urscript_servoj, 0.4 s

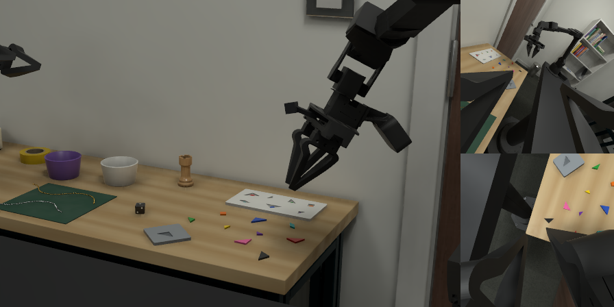R joints 34 19 94 29 72 83, 359 -158 125, -29 36 -89, 85 52 -7, 27. L joints -4 -10 135 81 86 78, 320 289 258, 5 -98 -17, -92 -11 38, 66. Camera -554 -501 456, 86 42 -29, 44 -90 1
servoj([0.5865, 0.3330, 1.6454, 0.5094, 1.2523, 1.4460]) # right
rq_move(151) # right
servoj([-0.0764, -0.1770, 2.3595, 1.4115, 1.4944, 1.3551]) # left
rq_move(0) # left

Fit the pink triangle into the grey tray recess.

servoj([0.8207, 0.5227, 1.3168, 0.0277, 1.4165, 1.6963]) # right
rq_move(150) # right
